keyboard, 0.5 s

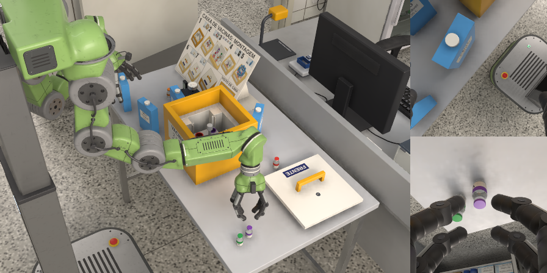R 157 1259 993, 3 95 -31, 99 1 13, 25, tips 18 -20 146, 18 20 146, -18 20 147, -18 -20 147. L -276 1127 1463, 37 92 -15, -35 -1 -94, 126, tips 18 74 147, 18 -74 147, -18 -74 147, -18 74 147. Base. Camera 1355, 1 68 73, 100 -1 0

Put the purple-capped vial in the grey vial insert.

R> f19 s1
